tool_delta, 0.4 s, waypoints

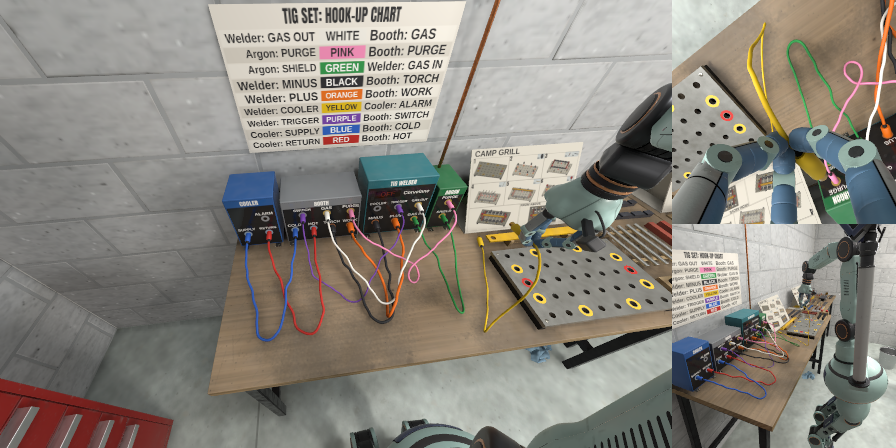R 401 373 315, 0 99 13, -57 -11 82, 0, tips 0 -5 147, 11 7 147, -6 3 149. Base. Head -8 46. Camera 685, 0 72 69, 100 0 0

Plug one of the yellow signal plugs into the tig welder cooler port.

R574510458500501501499t500509496i491494495m513493492 B500500500
